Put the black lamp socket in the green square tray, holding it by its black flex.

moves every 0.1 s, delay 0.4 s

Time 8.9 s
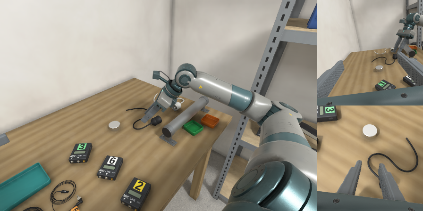C535 R486614392442581513523500597041e602586356 L395573330555507583583502445128e350568189

hold
R500498498
R501497498
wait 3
R498504499
R495511500
R490523501
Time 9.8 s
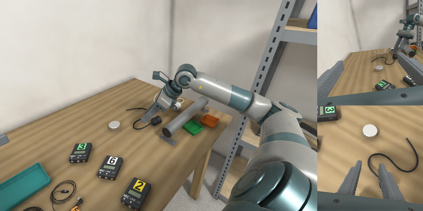C535 R486614392442580514523500597041e601586356 L395573330555507583583502445128e350568189

R487532502
R486536502
R487533502
R490525501
R493517500
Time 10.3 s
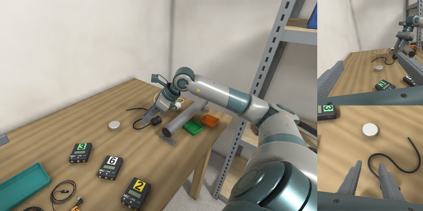C535 R484619392442580514523500597041e600589356 L395573330555507583583502445128e350568189

R496509500
hold
hold
hold
hold
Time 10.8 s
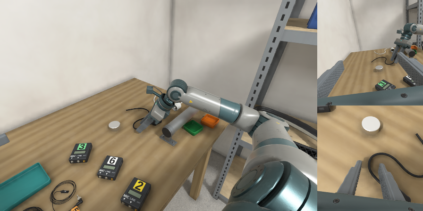C535 R480630393442580514523500597041e596597356 L395573330555507583583502445128e350568189

R501499499500500500460
hold
hold
hold
hold
hold
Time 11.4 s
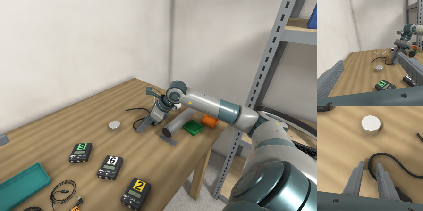C535 R479631393442580514523500597014e596598356 L395573330555507583583502445128e350568189

R501494499
R501488499
R502477500
R503467501
R505454502501501500500
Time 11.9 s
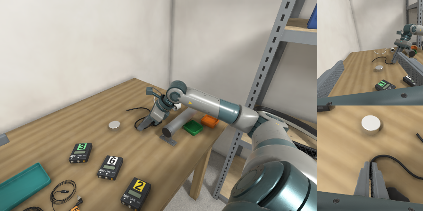C535 R479631393442580514523500597005e596598356 L395573330555507583583502445128e350568189

R506445502501502500500
R509437503501506501500
R513434503500509501500
R521435504500512501500
R529438504500513501500
